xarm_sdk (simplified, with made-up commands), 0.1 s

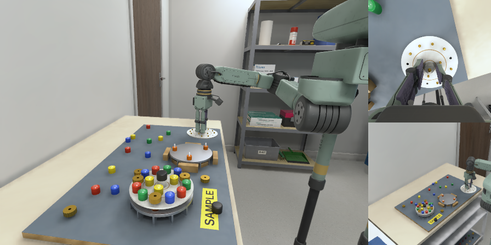R 572 -248 44, 0 0 -100, -38 -92 0, 30. Base. Camera 542 596 315, 13 -95 -28, -99 -14 2
arm.set_servo_cartesian([571.9, -248.5, 44.0, -180.0, -0.2, -22.5])
arm.set_gripper_position(214)
base.move(0.0, 0.0, 0.0)

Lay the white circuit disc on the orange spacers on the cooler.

arm.set_servo_cartesian([571.9, -248.5, 43.9, -180.0, -0.1, -22.5])
arm.set_gripper_position(2)
base.move(0.0, 0.1, 0.0)
